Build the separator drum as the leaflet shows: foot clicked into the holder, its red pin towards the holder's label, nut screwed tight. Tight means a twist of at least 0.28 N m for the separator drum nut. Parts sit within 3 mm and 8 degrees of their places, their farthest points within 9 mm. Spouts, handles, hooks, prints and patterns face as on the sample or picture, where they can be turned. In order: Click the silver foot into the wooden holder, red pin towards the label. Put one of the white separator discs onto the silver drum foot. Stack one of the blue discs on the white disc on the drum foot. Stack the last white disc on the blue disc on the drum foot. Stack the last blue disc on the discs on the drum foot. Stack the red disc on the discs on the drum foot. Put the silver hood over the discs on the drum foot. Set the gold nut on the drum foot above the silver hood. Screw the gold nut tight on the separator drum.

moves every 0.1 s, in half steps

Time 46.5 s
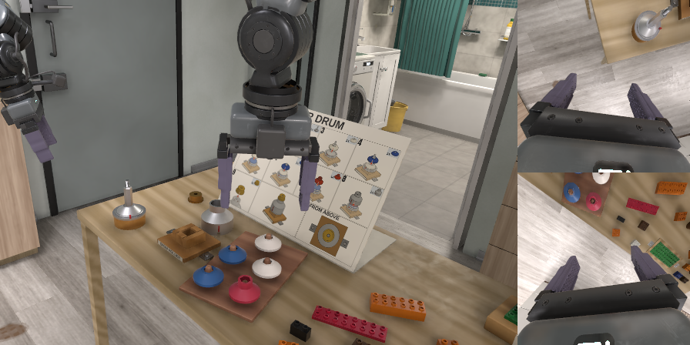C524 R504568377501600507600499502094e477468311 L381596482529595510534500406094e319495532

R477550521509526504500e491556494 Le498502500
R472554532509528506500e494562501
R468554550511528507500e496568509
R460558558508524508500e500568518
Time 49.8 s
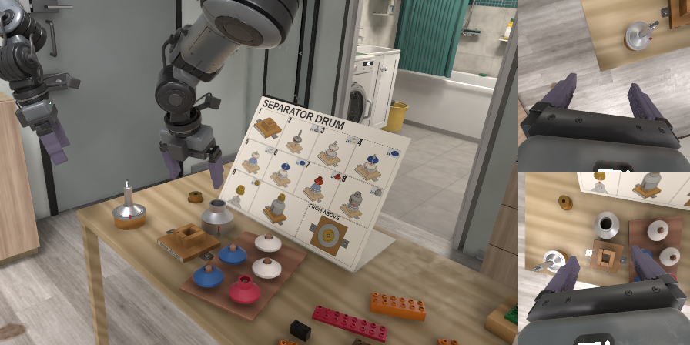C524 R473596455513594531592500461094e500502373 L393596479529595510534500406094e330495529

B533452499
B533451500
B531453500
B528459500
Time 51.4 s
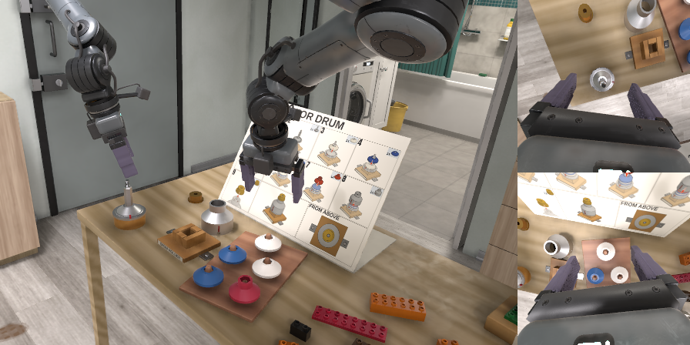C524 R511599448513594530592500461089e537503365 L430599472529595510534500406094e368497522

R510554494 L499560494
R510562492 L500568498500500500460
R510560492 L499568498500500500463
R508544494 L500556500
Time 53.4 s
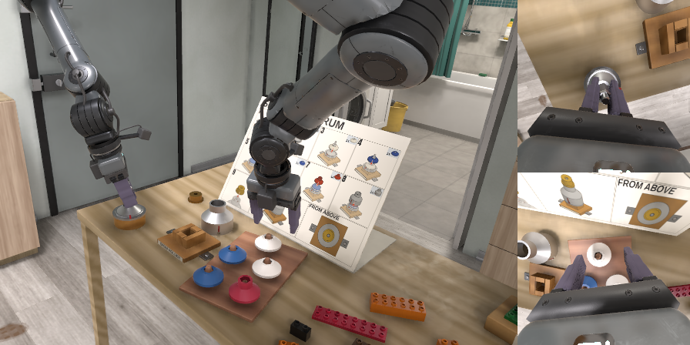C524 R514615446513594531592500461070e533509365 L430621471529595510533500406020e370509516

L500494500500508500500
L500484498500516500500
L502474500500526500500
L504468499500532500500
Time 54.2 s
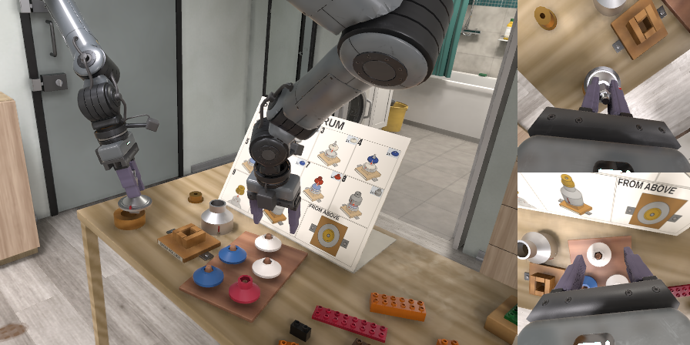C524 R514615446513594531592500461070e533509365 L436613467531595499494500400020e375502520

L562488465500536500500
L565490466500536500500
L566492464500536500500
L566494464500536500500e580494484
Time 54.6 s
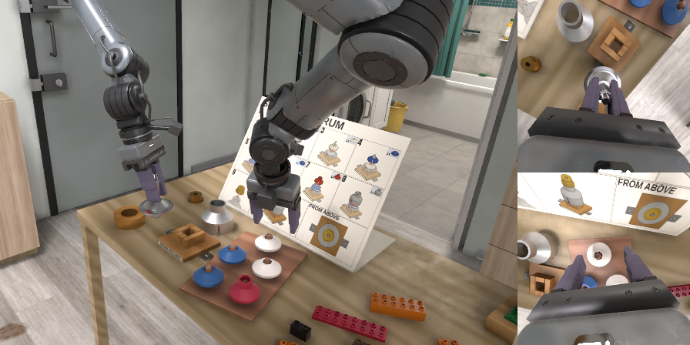C524 R514615446513594531592500461070e533509365 L450611460529595490467500406020e391502518

L563496466500536500500
L561496467500536500500
L552498469500536500500
L543502475500534500500
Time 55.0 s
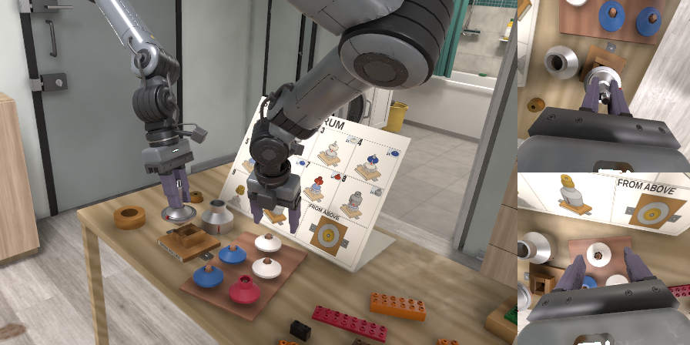C524 R514615446513594531592500461070e533509365 L463610452525595483442500419020e407501513

L528504484500528500500
L514504493500518500500
L505502497500510500500
L502502499
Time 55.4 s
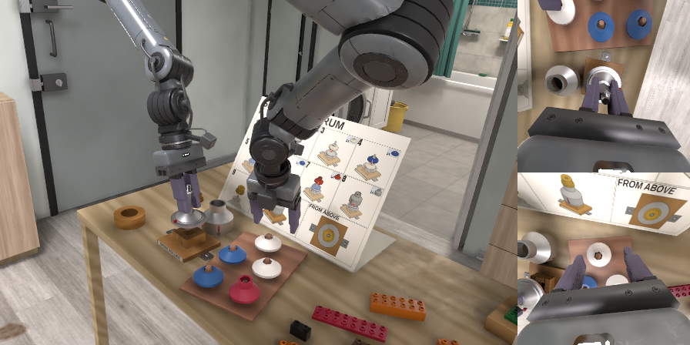C524 R514615446513594531592500461070e533509365 L468611450522595479430500429020e412500510

hold
hold
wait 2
L500504500
L500510500500502500500
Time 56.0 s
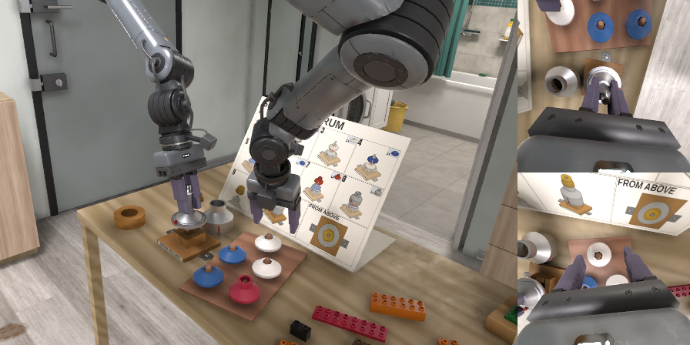C524 R514615446513594531592500461070e533509365 L468612450522595479430500429020e412501510

L500516498
L502518500
L500520500
L500524500
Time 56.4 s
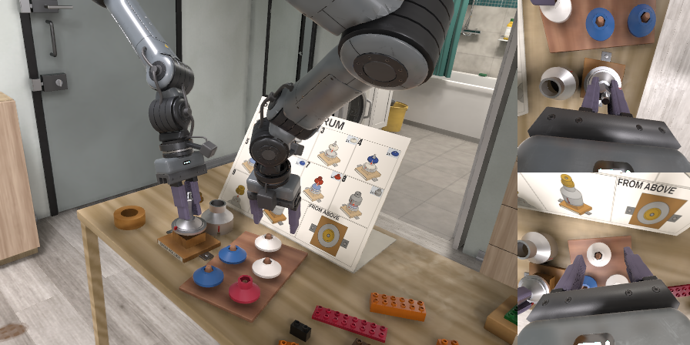C524 R514615446513594531592500461070e533509365 L468616450521595479429500429020e413503508

L500526500
L500526500
L498528501
L496534501
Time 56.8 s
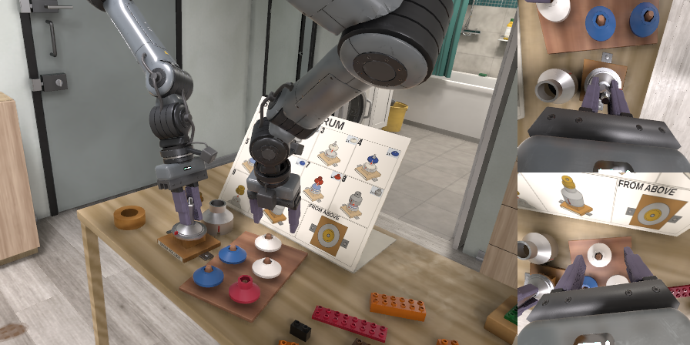C524 R514615446513594531592500461070e533509365 L469619449523595478429501429020e412505507

L493534503
L498534501
hold
hold
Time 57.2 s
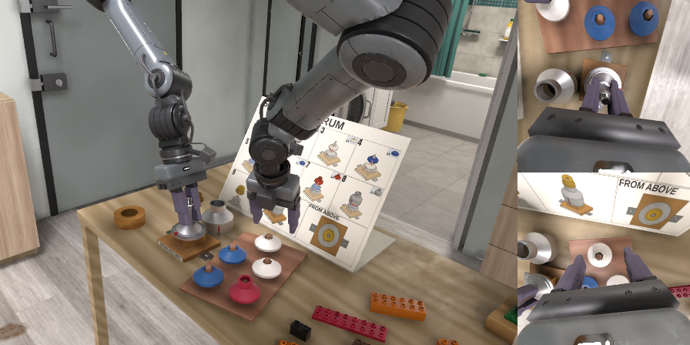C524 R513615446513594531592500461070e533509365 L468619449523595477429500430020e412505507

L498522501
L500510502
L500502502
L500494502
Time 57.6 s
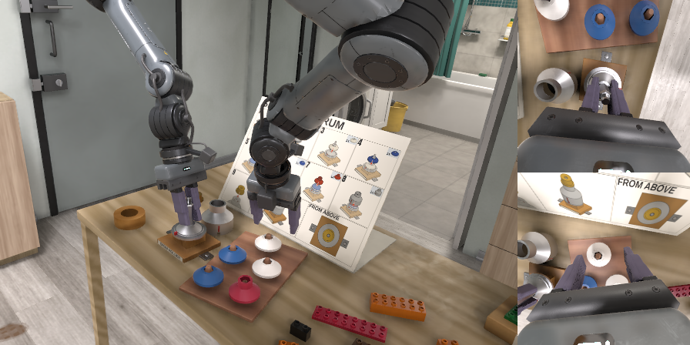C524 R514615446513594531592500461070e533509365 L468619449522595478429500430020e412505507

hold
L502492500
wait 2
L502496500500500500524
L502498500
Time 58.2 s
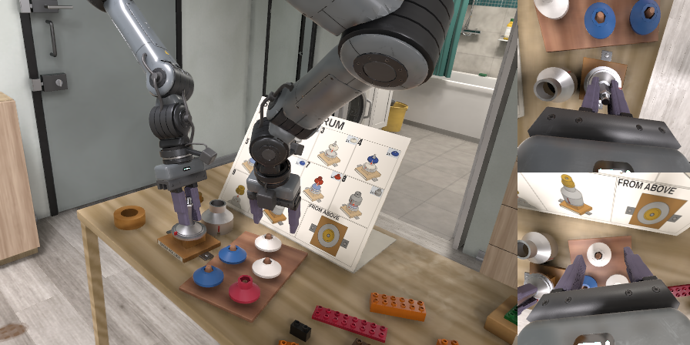C524 R514615446513594531592500461070e533509365 L468619450521595479429500429020e413505507

hold
hold
L498504501
hold
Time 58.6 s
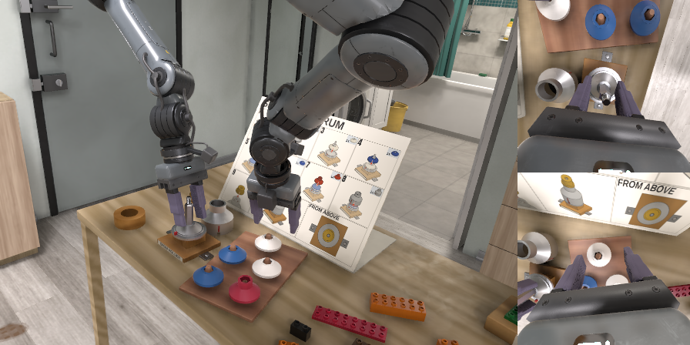C524 R514615446513594531592500461070e533509365 L468619450521595479429500429044e413505507

hold
L500500500
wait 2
R492514508 L500488500500492500540
R486530517 L501472502500482498500
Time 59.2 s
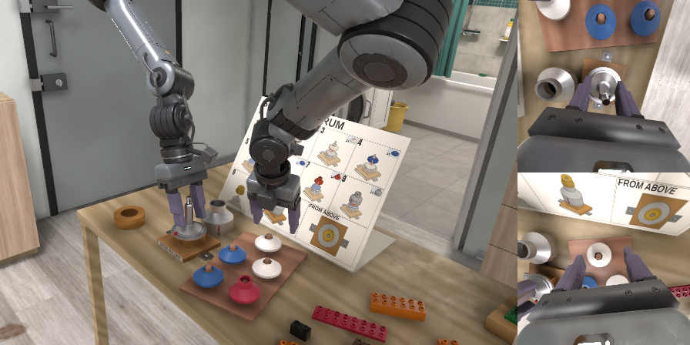C524 R513616446513594531592500461070e533510366 L468618449522595479431500428044e413504507

R484548515 L499452504500474498500
R490556508 L500432502500468500500
R498546501 L501416502498464500500
R502524500500500498481 L503408507500464500500
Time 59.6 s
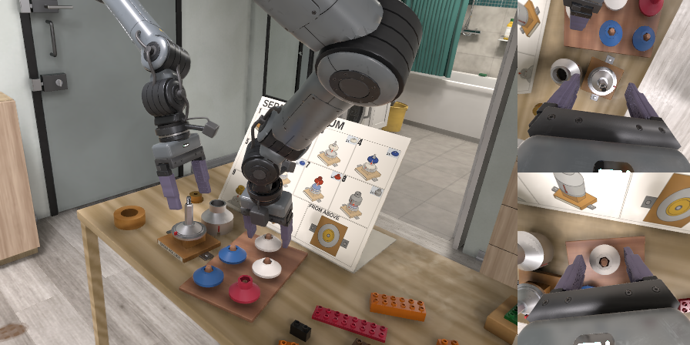C524 R511627448513594530592500461070e528516371 L468604450527595485450501414084e408500512

R500508502 L500406508500466500500e495456519
R500502500 L499408512500466500500e498454518
L497418522500464500500e494460517
L492434533500464500500e488466518
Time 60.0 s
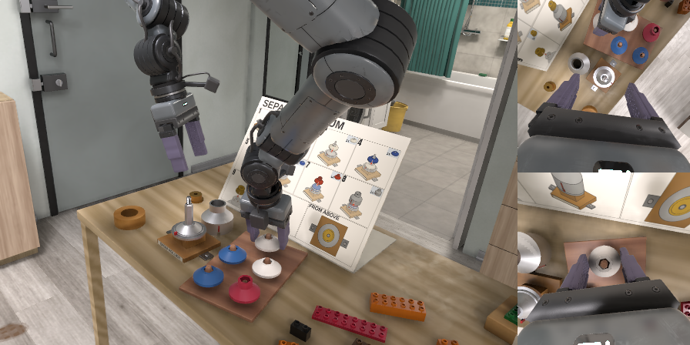C524 R511628449514594531592500461057e528516371 L468586453530595492471501404084e407490516

L487462546500464500500
R500500500500500500493 L482490559500464500500
L479520571500464500500
L478540577500464500500
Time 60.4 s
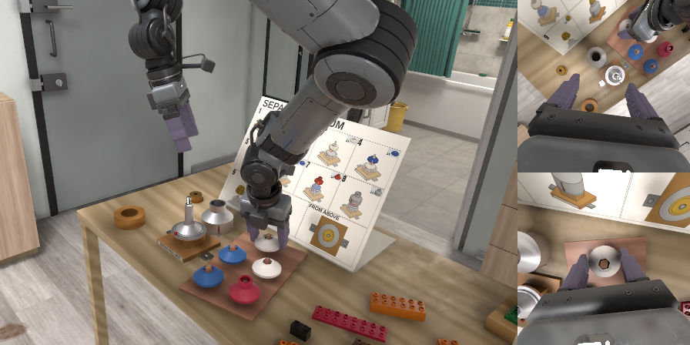C524 R511628449514594531592500461057e528516371 L465579464532595500498501400084e399488521

L476552578500464498500
L476556577500464498500
L476558577500466500500
L478558575500466500500
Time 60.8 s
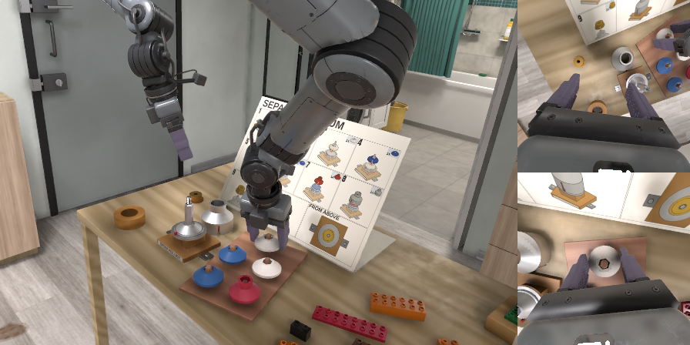C524 R511628449514594531592500461057e528516371 L459592483531595510529501404084e387493522

L480554569500464498500e471516499
L480548559500466498500
L486534544500474498500
L492520525500482500500
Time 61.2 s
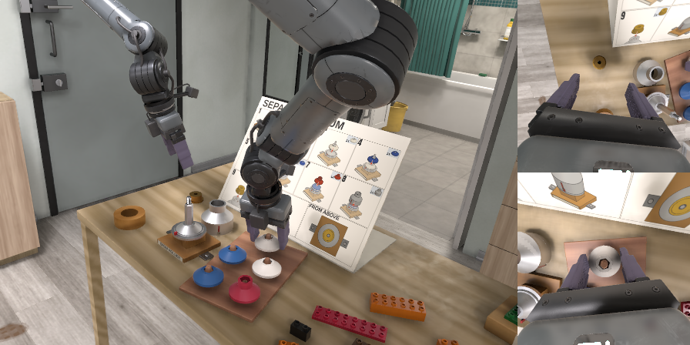C524 R511628449514594531592500461057e528516371 L455603496528594517551500414084e382496522

L497508512500488500500
L499502504
L500502502
hold
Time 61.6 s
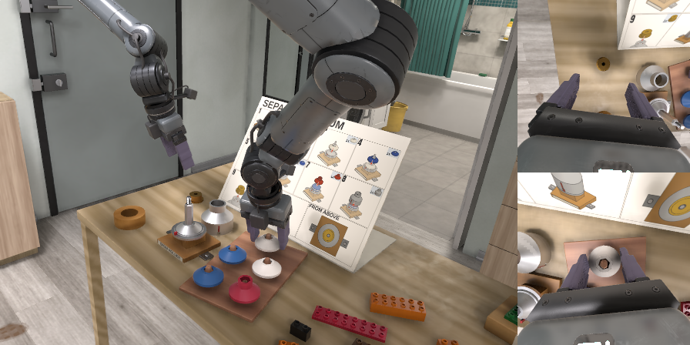C524 R511628449514594531592499461057e528516371 L455604498527594518555500417084e381497521

hold
hold
R500488500500494500500
R496472499500486500500
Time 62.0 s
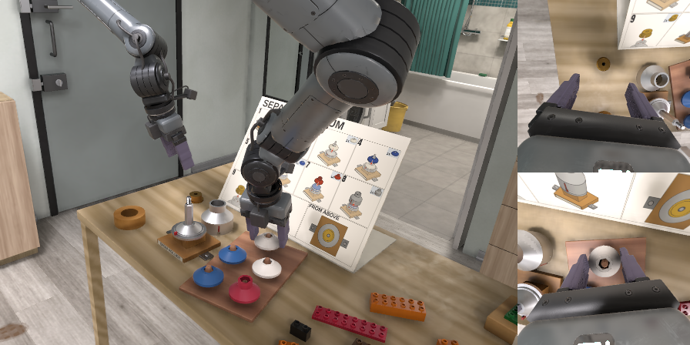C524 R511627449513594531593500462057e528515371 L455604498527594518555500417084e381497521

R487450501500480500500
R473432502500476502500
R454426506500474500500
R435430507500474500500e514470511
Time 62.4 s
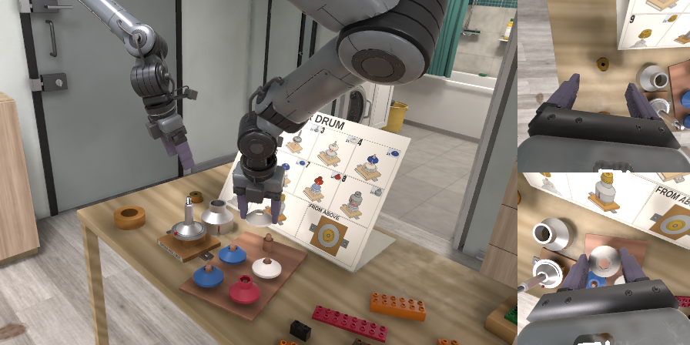C524 R503611449507594533598500481057e533509369 L455604498527594518555500417084e381497521

R422440509500474500500
R414450507500474500500
R408462507498474500500
R404474508498474500500
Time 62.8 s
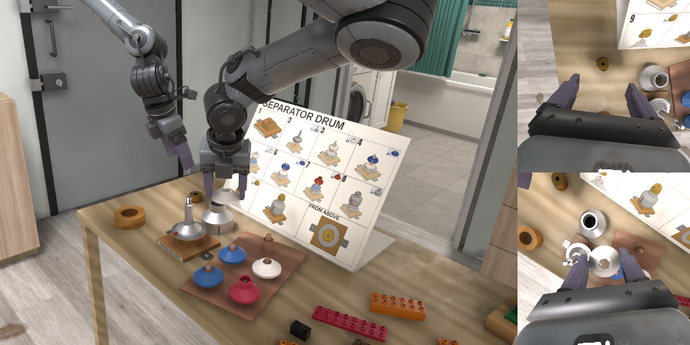C524 R484601451500594533600499501057e533506375 L455604498527594518555500417084e381497521

R407486509500474500500
R414498507500476500500
R439504504500480500500
R464506504500486502500
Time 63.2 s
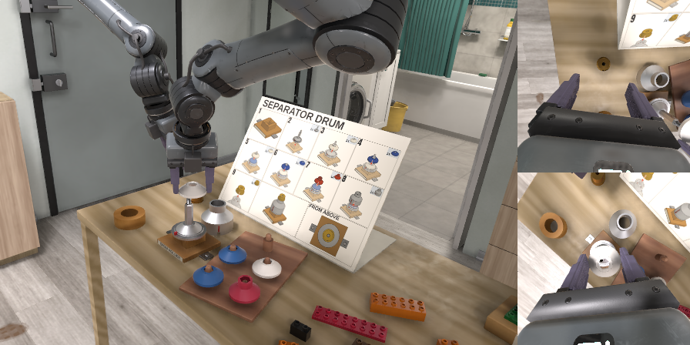C524 R468601452495594533598499518057e528509384 L455604498527594518555500417084e381497521

R485504501500492502500
R494502501
hold
hold
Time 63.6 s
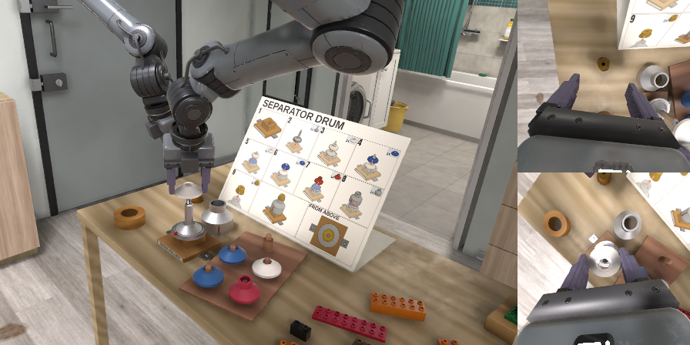C524 R466601453494594533598500520057e528510385 L455604498527594518555500417084e381497521

hold
R500516500
R498534500
R498544500
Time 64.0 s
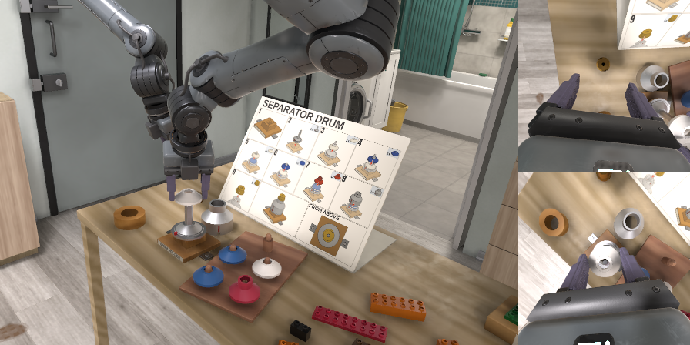C524 R466606453494594533598500520057e527511385 L455604498527594518555500417084e381497521

R500544500
R500540500
R500536500
R498544500
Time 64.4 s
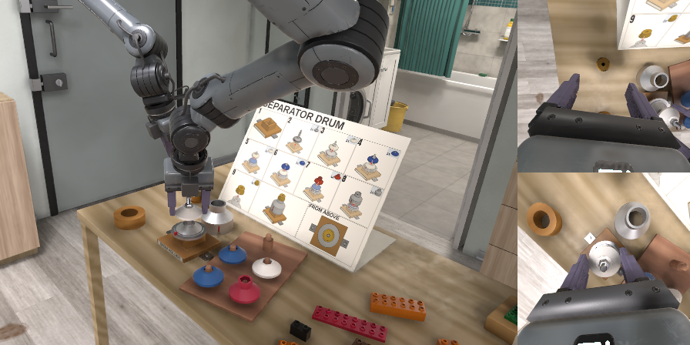C524 R466615453494594533598500520057e524515385 L455604498527594518555500417084e381497521

R498550500
R500538500
R500520500500500500513
R500508500
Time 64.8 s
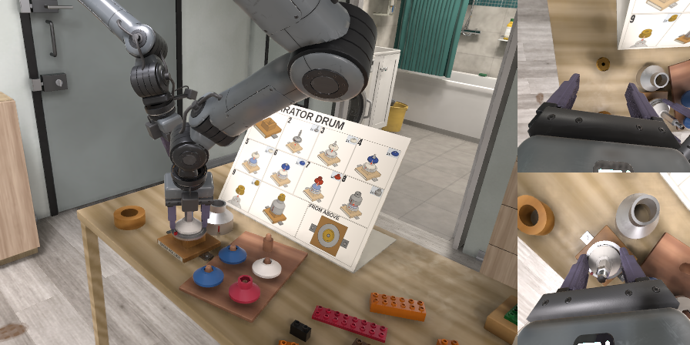C524 R466622453494594533598500520057e521518385 L455604498527594518555500417084e381497521

hold
hold
R500500500
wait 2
R502486500500506500500
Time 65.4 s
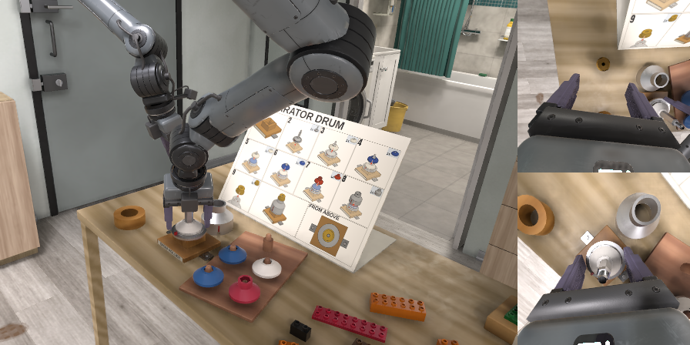C524 R466622453494594533598500520070e521518385 L455604498527594518555500417084e381497521

R502468499500510500500
R505444497500514500500
R509424496498518500500e522476495
R519418488498520500500
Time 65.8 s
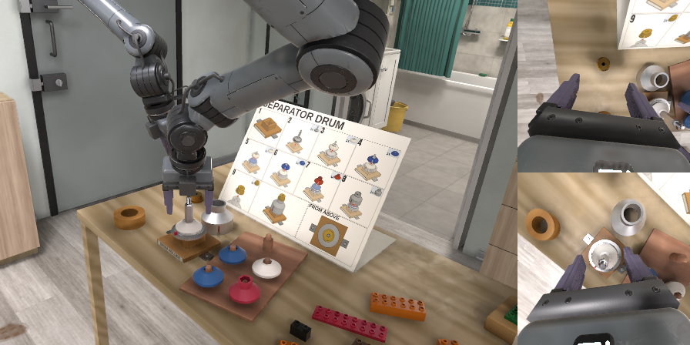C524 R467610452497594533600500510070e525515383 L455604498527594518555500417084e381497521

R533426481498522500500
R548456468498522501500
R558490462498520501500
R565526458498520500500
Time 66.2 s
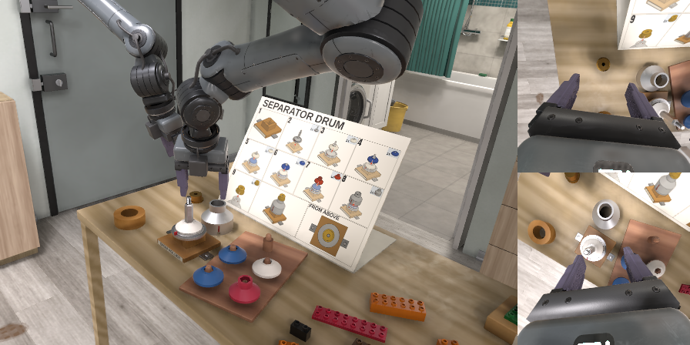C524 R477600446502595532600500494070e531510375 L455604498527594518555500417084e381497521

R566550456498522500500
R560564461498520500500
R548564468498520500500
R531550481500516500500
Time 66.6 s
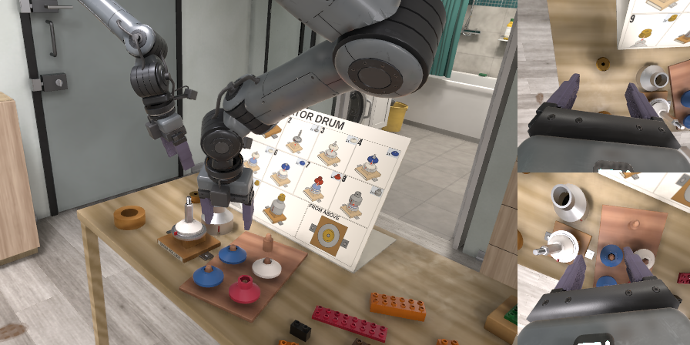C524 R489611438506595530598500480070e532512365 L455604498527594518555500417084e381497521

R515532489500510500500
R507516496500506500500
R502508500
R500502500
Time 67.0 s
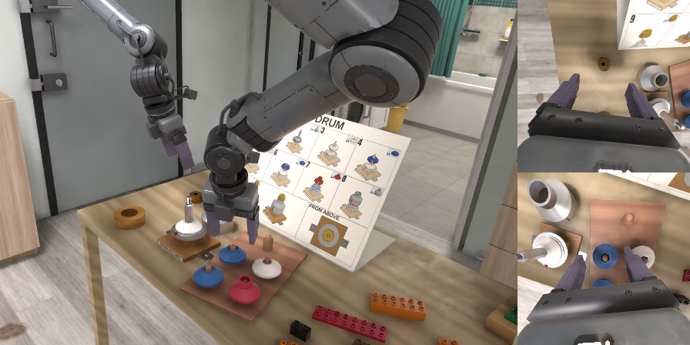C524 R492618436508595529596500472070e531513363 L455604498527594518555500417084e381497521

hold
hold
hold
R500514500
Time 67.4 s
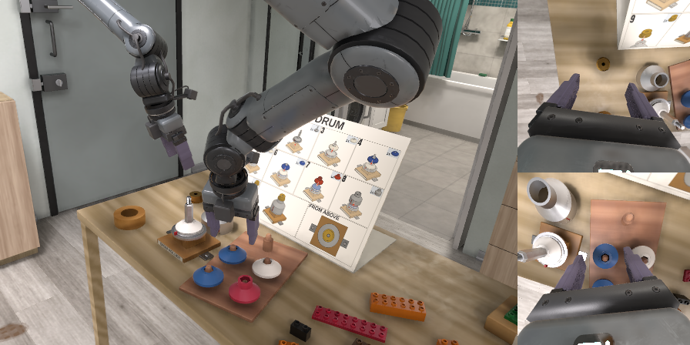C524 R492618436508595529596500473070e531513363 L455604498527594518555500417084e381497521

R500530500
R498540500
R500542500
R500532500
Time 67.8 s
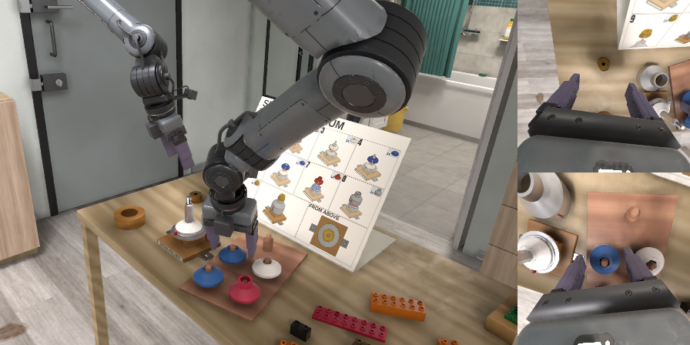C524 R492625436508595529596500472070e528517365 L455604498527594518555500417084e381497521

R500518500
R500508500
hold
hold
R498500500498500500481
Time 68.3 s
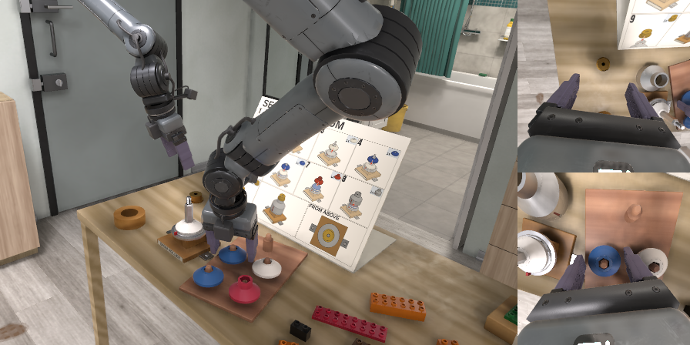C524 R492628436508595529596500473070e528518365 L455604498527594518555500417084e381497521

hold
R500500500500500500500
hold
hold
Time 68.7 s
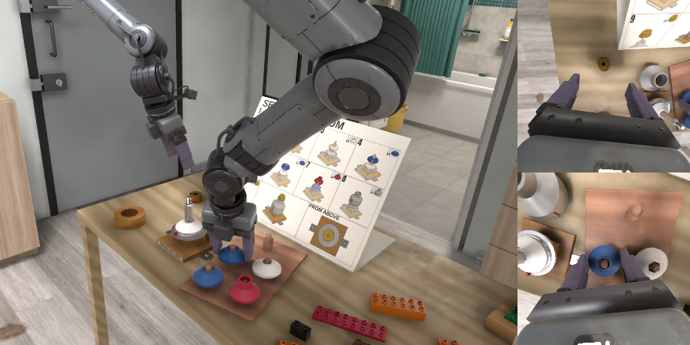C524 R492628436509595529596500472057e527518366 L455604498527594518555500417084e381497521

hold
hold
R500500500500500500493
R500500500500500500504
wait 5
R500486500500498500500
R498470501500496500500
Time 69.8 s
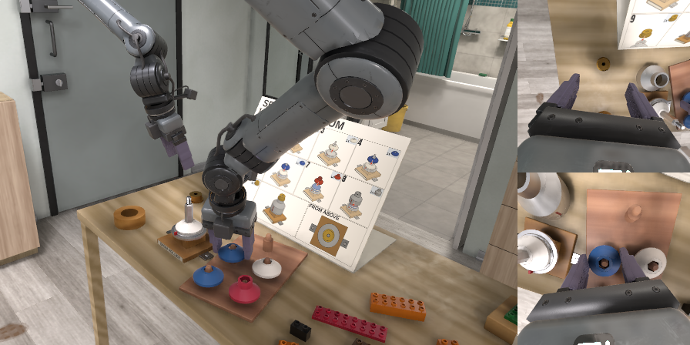C524 R492626436508595529596500474057e528517365 L455604498527594518555500417084e381497521

R495446505500496500500e518474500
R488426509500494500500
R476418517500492500500
R461418526500492500500
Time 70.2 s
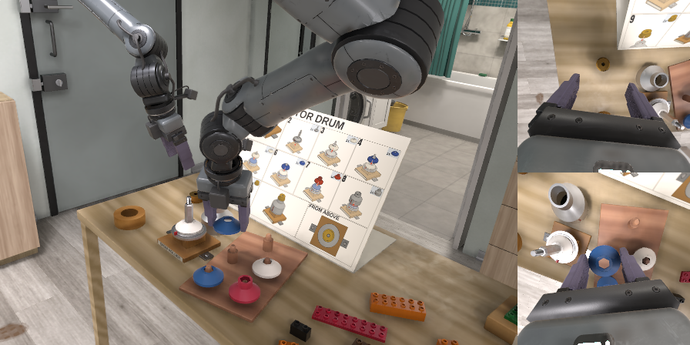C524 R489612438507595530597500478057e532512366 L455604498527594518555500417084e381497521

R444432536498492500500
R432450546498494500500
R425472548500494500500
R430492545500492500500
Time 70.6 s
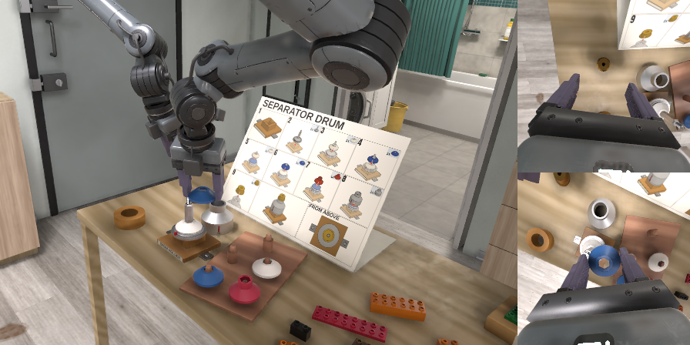C524 R473601448505595530599500484057e528513378 L455604498527594518555500417084e381497521

R449502533500494500500
R469504519500496500500
R486504507
R495502503
